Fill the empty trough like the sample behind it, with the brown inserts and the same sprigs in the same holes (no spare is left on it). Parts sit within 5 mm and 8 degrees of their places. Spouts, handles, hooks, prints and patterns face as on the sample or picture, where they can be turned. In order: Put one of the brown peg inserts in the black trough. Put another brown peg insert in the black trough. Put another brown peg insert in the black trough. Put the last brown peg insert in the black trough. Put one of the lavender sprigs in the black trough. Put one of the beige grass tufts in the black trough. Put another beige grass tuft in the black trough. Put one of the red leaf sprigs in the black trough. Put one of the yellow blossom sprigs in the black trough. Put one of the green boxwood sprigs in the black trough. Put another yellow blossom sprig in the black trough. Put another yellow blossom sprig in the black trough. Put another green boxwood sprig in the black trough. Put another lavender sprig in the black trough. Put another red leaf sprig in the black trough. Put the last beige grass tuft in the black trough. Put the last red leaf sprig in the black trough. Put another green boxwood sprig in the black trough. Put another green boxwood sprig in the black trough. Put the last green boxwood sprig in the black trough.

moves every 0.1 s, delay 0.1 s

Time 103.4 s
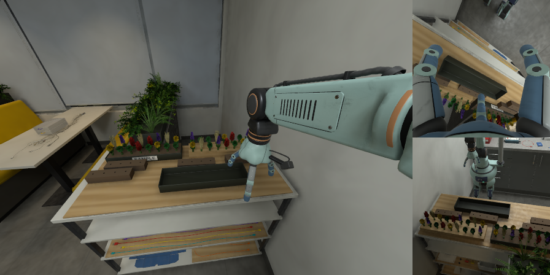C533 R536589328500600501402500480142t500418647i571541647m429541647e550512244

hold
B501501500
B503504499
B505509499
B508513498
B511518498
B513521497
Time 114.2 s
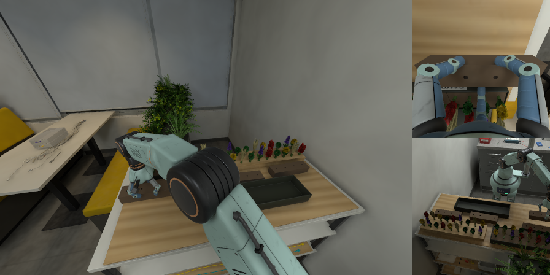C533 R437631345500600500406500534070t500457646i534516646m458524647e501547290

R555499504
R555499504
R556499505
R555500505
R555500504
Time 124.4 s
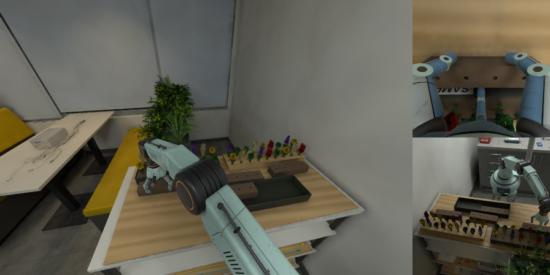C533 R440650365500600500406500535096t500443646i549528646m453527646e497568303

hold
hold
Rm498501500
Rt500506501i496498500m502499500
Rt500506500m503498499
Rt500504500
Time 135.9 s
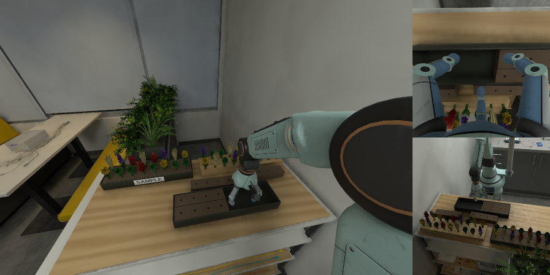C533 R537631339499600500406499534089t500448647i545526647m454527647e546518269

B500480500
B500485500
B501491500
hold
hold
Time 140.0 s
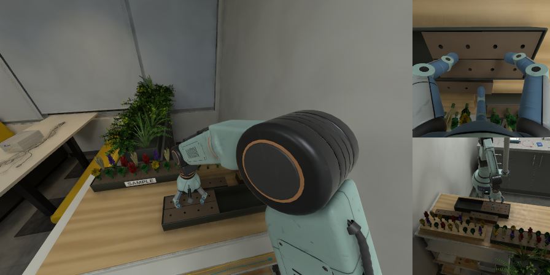C533 R482637340500600500406500533093t500445647i547527647m453527647e526527281

hold
R501500491
R503500481
R505499473
R505499470
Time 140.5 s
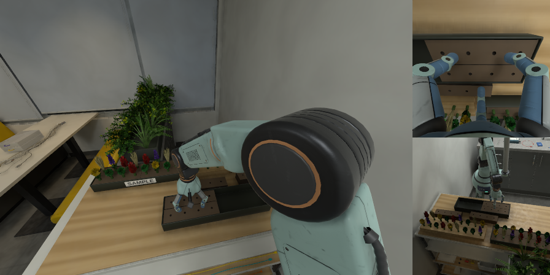C533 R483637334500600500406500533093t500445647i547527647m453527647e527525279

R504500475
R503500483
R501500492
hold
hold
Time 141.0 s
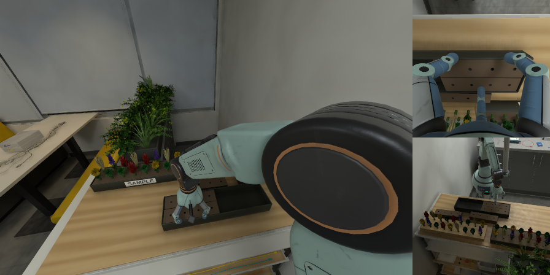C533 R485637325500600501406500533093t500445647i547527647m453527647e530521272

hold
hold
R502501508
R505502517
R508504528500501500500
R511505538
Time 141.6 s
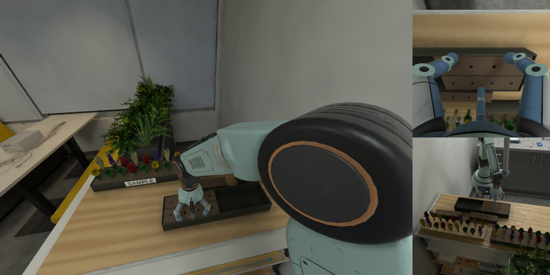C533 R486637328500600500406500533093t500445647i547527647m453527647e530522274

R513506544500501500500
R514506546500501500500
R514506547
R513506546501501500500
R512505542
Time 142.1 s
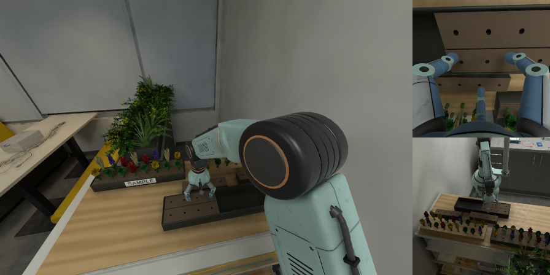C533 R492640352500600499406500535093t500445647i547527647m453527647e528531288

R511506538501501500500
R508510526
R504514513
R501514504
R500512501
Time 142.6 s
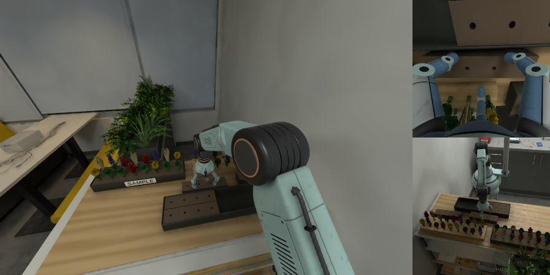C533 R497645368500600500407500536093t500445647i547527647m453527647e528540299

R500506502
R499502504
R499501505
R499501505i499501500
R500500501
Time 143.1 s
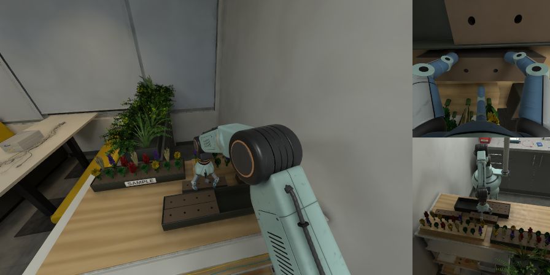C533 R497648370500600500407500536094t500445647i549526647m453527647e527542301

R500498498i498502500
R500498497
Ri499500500
Ri500499500
hold
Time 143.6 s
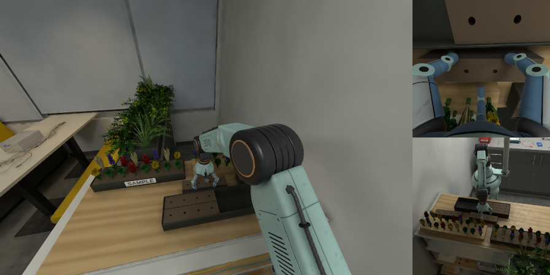C533 R497647370500600500407500536093t500445647i547528647m453527647e527541300

hold
R501502498
R501505496
R501506497
R500506500
hold
R500502500
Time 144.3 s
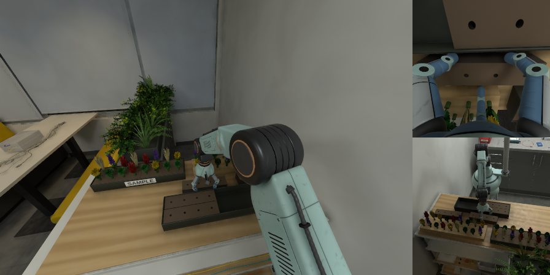C533 R497649369500600500407500536093t500445647i547527647m453527647e527541300

hold
hold
Rt500504500i496497500m504498500
hold
Rt500504500i496498500m504498500
Rt500504500i496498500m504497500
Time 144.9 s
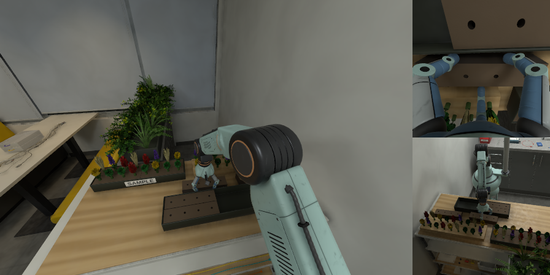C533 R497650369500600500407500536088t500448647i545526647m455526647e527542301

Rt500505500i495498500m504497500
Rm504497500
Rt500499500i496498500m501500500
Ri495498500
hold
Ri495498500m501500500
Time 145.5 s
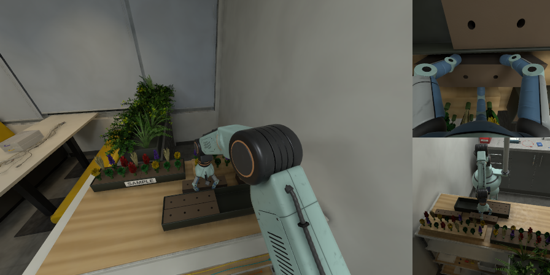C533 R497650369500600500407500536080t500451647i540523647m458524647e527542301

Rt500503499i497499499m504498499
Rt500507500i493496499m509495499
Rt500510499i489494498m513493498
hold
hold
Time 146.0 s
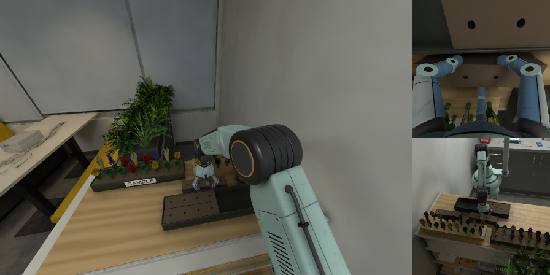C533 R497650369500600500407500536073t500455646i536518646m458524647e527542301

hold
R500490500
R500478500
R500463500
R504454498
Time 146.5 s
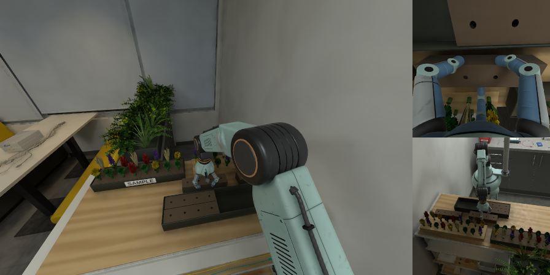C533 R497644368500600500407500536071t500456646i535517646m458524647e528540299

R520463492i492500498
R537478485
R547490481499499500500
R550497479m513493498
R550500479500499499500
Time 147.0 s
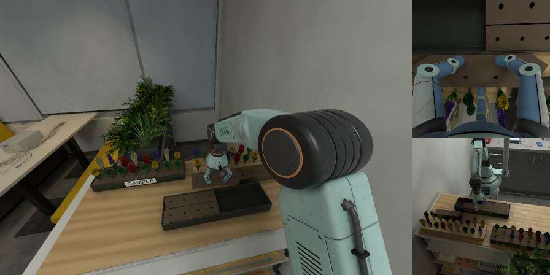C533 R514630362500600500406500535071t500457646i535517646m458524647e536529289

R549500479500499499500
R545501481
R539502485500499500500i492501499
R526506490
R513508494
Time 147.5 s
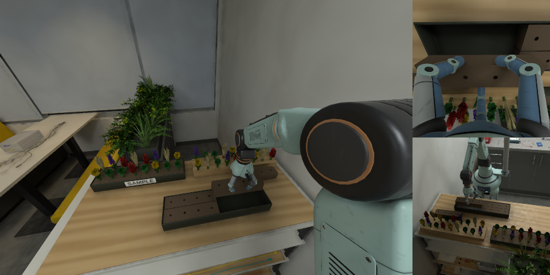C533 R538631352499600501406499534071t500457646i535517646m458524647e546522279

R504506498m512493498
R501502500499500499500
hold
hold
hold
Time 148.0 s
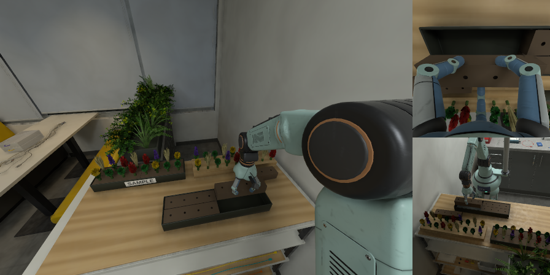C533 R540633351500600500406500534071t500457646i535517646m458524647e547522279

R500504501m513493498
R500508502501499499500
R500508502
R500506502
R502504504
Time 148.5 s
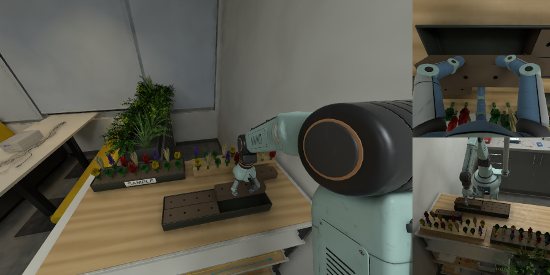C533 R540636352501600500406501533071t500457646i535517646m458524647e546523281

R504502506
R503502505
R501502502i493499499
R500504501
R501505500
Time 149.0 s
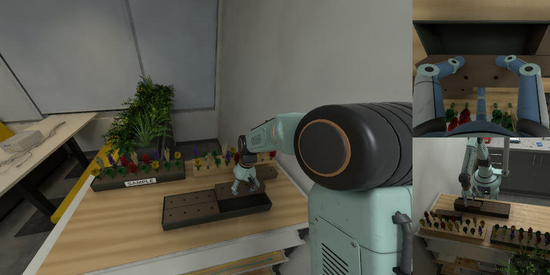C533 R541637354501600500406501533070t500457646i535517646m458525647e547524283

R501504500m512492498
hold
hold
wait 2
R501505497505500501500
R501511494510500502500
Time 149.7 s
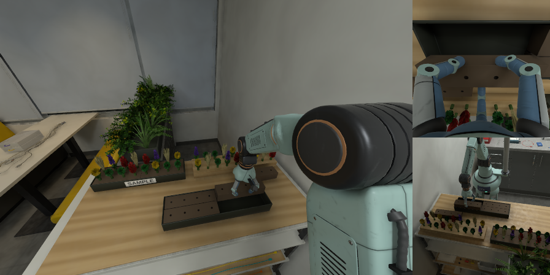C533 R541639354501600500406501533070t500458646i535517646m459525647e546525284

R501515492513500503500
R501516492513500503500
R501514493512500502500
R501512494510500502500t500503500i494500499m509494499
R501506497506500501500t500501500i498500500m503498500
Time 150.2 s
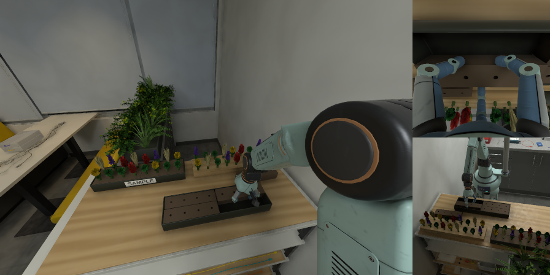C533 R541646351497598522406490532070t500457646i535517646m458524647e547522278

R500502499t500499500i501501500m499501500
Rt500496500i503502500m497501500
R500500500t500494500i505503500m496502500
Rt500491500i511508500m493504500
Ri509508501m493504500
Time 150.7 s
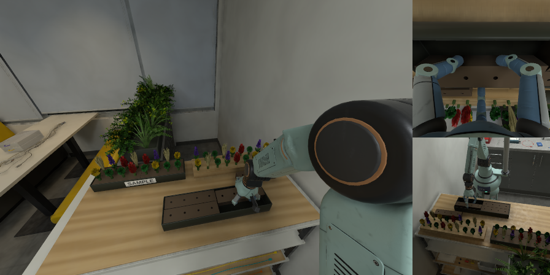C533 R542648350496596527406487531077t500454646i537518646m455526647e547521277

hold
Rm502499499
Rm505497500
Ri500501500
hold
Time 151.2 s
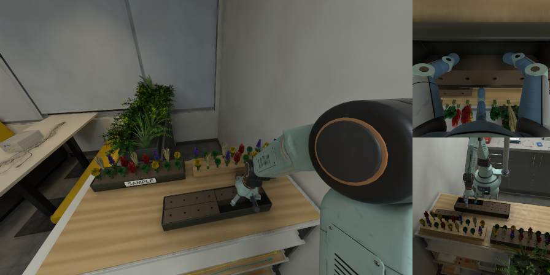C533 R542648350496596527406487531092t500447646i546526647m451528646e547521277

hold
R499499504501500500500
R499498507502500501500
R499498509502500501500
R499498508502499501500
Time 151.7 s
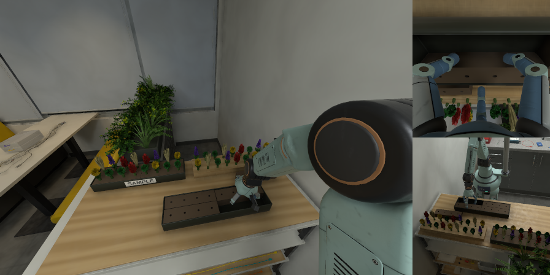C533 R541647352495596528406486531090t500447646i546526647m454527647e547521278

hold
R499500501
hold
hold
hold
R500490500
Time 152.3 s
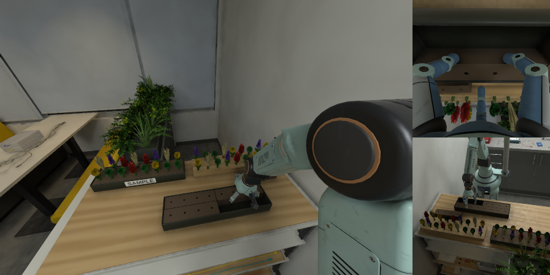C533 R541647354494595530406485530090t500447646i546526647m454527647e547522278

R502479502t500499501i501501500
R512474511497500499500
R523476522494500499500
R533487532491500499500
R538498538490500498500
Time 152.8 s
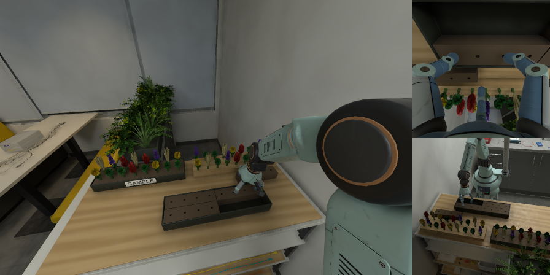C533 R548636361495597524406488531092t500446647i547527647m454527647e549521276

R540503540490500497500
R540503539490500497500
R537502535491500498500
R532502531492500498500
R523501522494500498500
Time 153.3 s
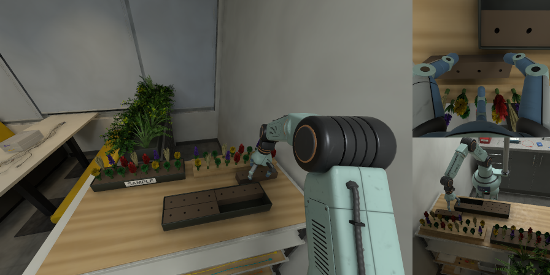C533 R568637380499600505405497532092t500446647i547527647m454527647e556535298

R514501514497500499500
R506500507
R502500502
hold
hold
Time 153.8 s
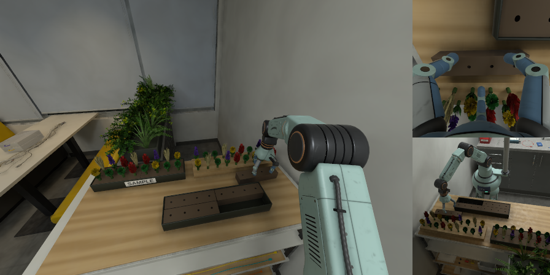C533 R574638385500600500405500532092t500446647i547527647m454527647e560543306

hold
R500508503500499500500
R501517505
R501522505500499500500
R500522504500499500500
R500518502
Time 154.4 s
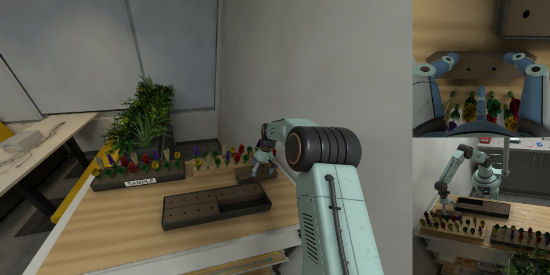C533 R574644387500600500405500531092t500446647i547527647m454527647e560546308

R500513501
R500507500
hold
hold
Rt500504500i496498500m504497500
hold
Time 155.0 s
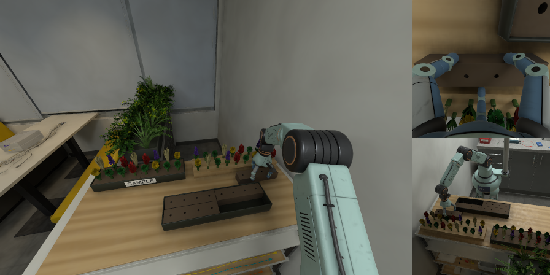C533 R574650387500600500405500530092t500446647i547527647m454527647e561549311

Ri496498500m504497500
Rt500504500i496498500m504498500
Rt500504500i496498500m504498500
Rt500504500i496498500m501500500
Rt500505500i501500500
Ri501501500
Rt500502499i497498499m503498499
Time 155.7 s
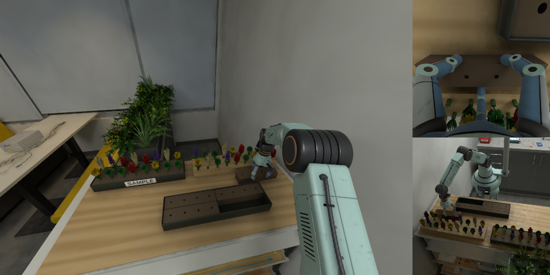C533 R574650387500600500405500531080t500453647i541524647m458524647e561549311

Rt500504499i492496499m508494499
Rt500507498i487493498m513492498
Rt500508499m513492498
Rt500510498i489496498m515490497
Ri491499499
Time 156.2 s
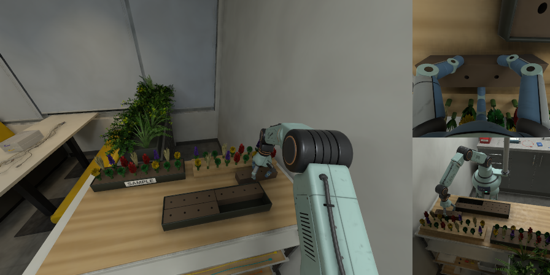C533 R574650387500600500405500531073t500456646i537519646m459524647e561549311

Rt500508499i491501499m514491498
hold
Ri490502499m514490498
R500499500
R500490500
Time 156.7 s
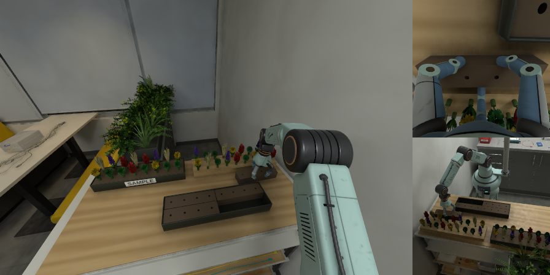C533 R574650387500600500405500531071t500459646i536519646m458524647e561549311

R500479500
R500465499i491496498m516491497
R498456497
R489463483
R479477468
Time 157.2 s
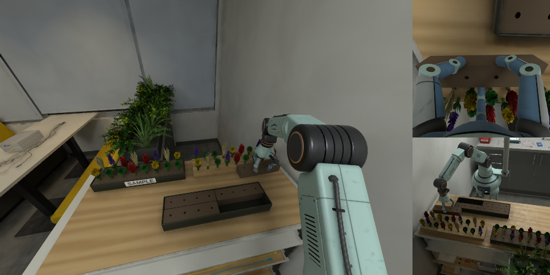C533 R573634386500600500405500531070t500459646i535518646m458524647e560543306

R472488459
R470496456500501500500
R470500454i491500499
R471500454499501500500
R470499455
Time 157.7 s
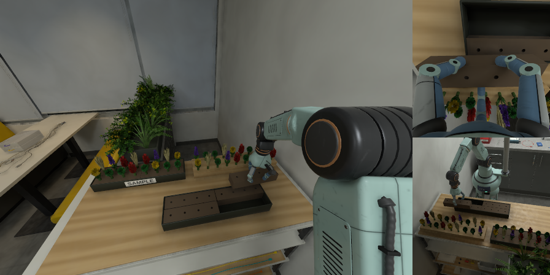C533 R558630363500600501405500532069t500459646i535517646m458524647e553527288

R470500456
R473501460
R478503465499501500500i490501498m514490497
R485506477
R492508489
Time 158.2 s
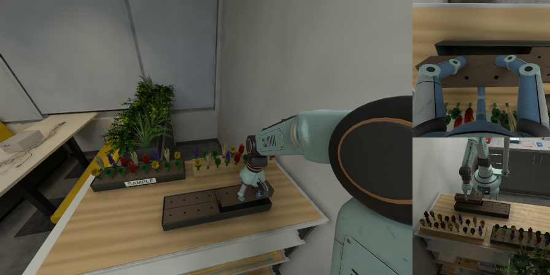C533 R544631341501600501406501533069t500459646i535517646m458524647e548518271

R497505496
hold
R500500500500500501500
hold
hold
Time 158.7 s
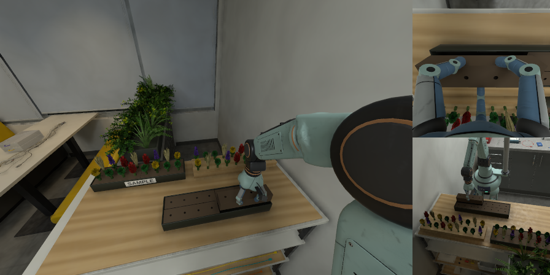C533 R543633339500600500406500533069t500459646i534518646m457524647e548518270

hold
R499503500
R498507500501501499500
R498508500i491501499
R500506500
R503503499
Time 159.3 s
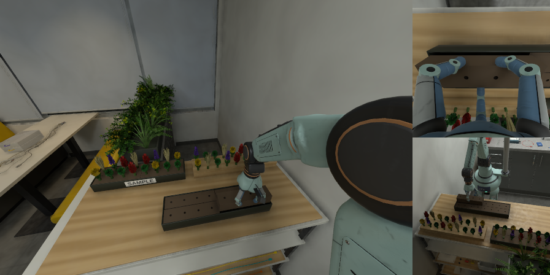C533 R542635339501600501406500534069t500459646i534518646m457524647e547518271

R505502498i493497499m516492498
R504502498
R501502499
R500504500
R500506500i492500498m515491497
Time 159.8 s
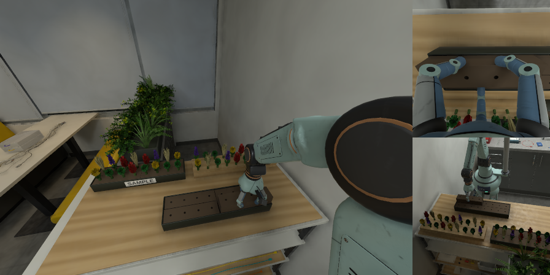C533 R544637339501600501406500534069t500460646i534516646m458524647e548519272

hold
hold
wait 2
Ri492501499m514490498
hold
hold
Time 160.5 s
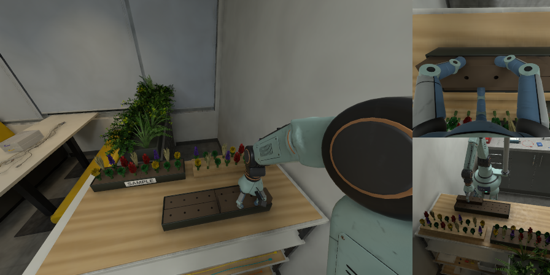C533 R544638339501600501406500534068t500460646i534516646m458524647e548519272

R500506500
R499512500
R499513501
R500512500t500504499i494501499m511492498
R500507500t500501500i498500500m504497500
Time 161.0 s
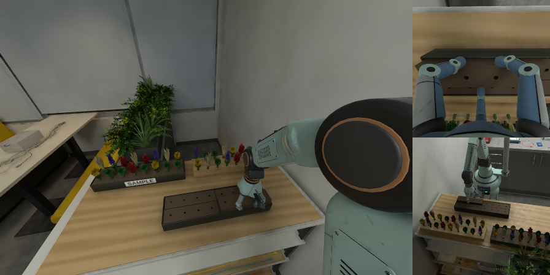C533 R544642339501600501406501534069t500460646i534517646m457524647e547520275

Rt500499500i501501500m499501500
Rt500497500i503502500m498502500
Rt500495500i505503500m496502500
Rt500487500i512509500m492505500
Rt500490500i510508501m496503500
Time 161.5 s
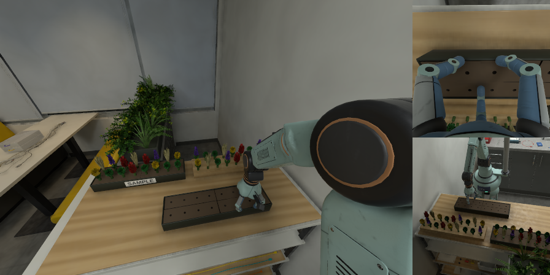C533 R544644339501600501406500534075t500456646i536518646m454526647e547521276

Rt500494500m501500500
Rt500499500m504498499
hold
Ri500501500m502499500
hold
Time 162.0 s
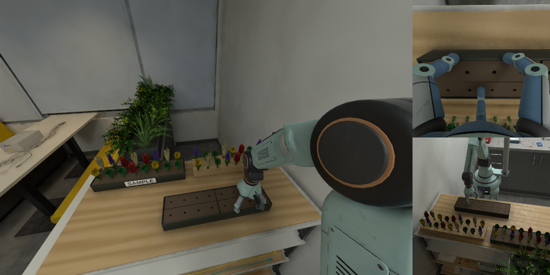C533 R544644339501600501406500534090t500447646i546526647m454526646e547521276

hold
R500492500
R500482502t500506500i495497500m505497500
R498475512501500500500t500512500i490494500m510494500
R496473524502500501500t500512500i490494500m510494500
R494477536503500501500t500512500i490494500m511494500
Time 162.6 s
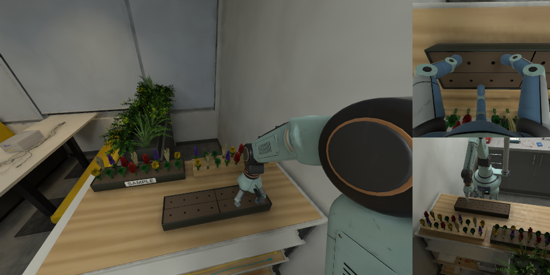C533 R543636343501600502406500534075t500455647i540523647m460523647e547519274

R492482544505499501500t500512500i489494500m511494500
R492484546505499501500t500511500i489494500m511494500
R492484546505500501500t500504499i495497499m505497499
R492484547506500501500t500503500i496498500m504498500
R492484547506500501500t500503500i496498499m504498499
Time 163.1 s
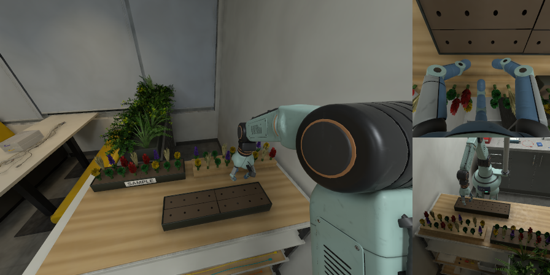C533 R539626367499600510406496533046t500469646i527515646m473515646e546524282

R492484546505500501500t500502500i499499500m502499500
R492484546505499501500t500503499i496497499m504498499
R492484547506499501500t500499500i501500500m499500500
R492485545506500502500
R493488540505500502500
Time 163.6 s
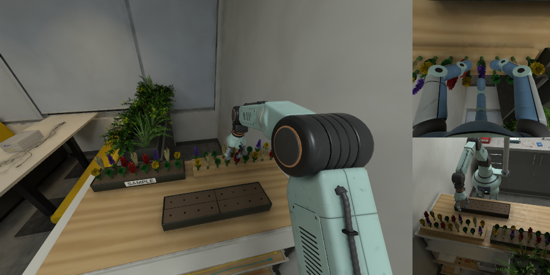C533 R534617392497598519405491531039t500472646i524513646m476514646e545533295

R494492534504500501500
R496501521503500500500
R498507509
R500506502
hold
